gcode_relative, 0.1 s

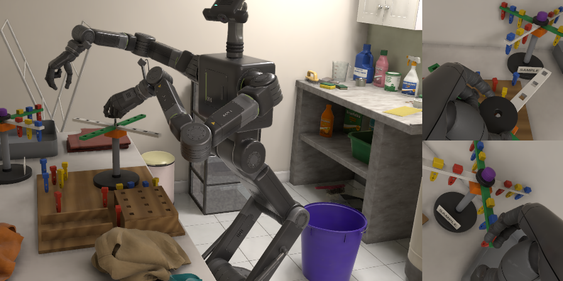R 529 -438 1125, 0 0 -100, 100 0 0, 31, tips 15 24 124, 23 69 125, 6 69 125, -10 40 66, -21 39 60. L 423 -121 1079, 4 -65 -76, -100 -6 0, 33, tips 16 -14 124, 15 -78 125, 6 -45 63, -10 -42 56, -22 -41 51. Base. Camera 1043 1523 1542, -51 -81 -30, -85 52 4

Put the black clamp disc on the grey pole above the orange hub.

T2 G91 G1 X-0.3 Y-0.1 Z-2.1 A-0.4 B0.2 C0.3 S17.9
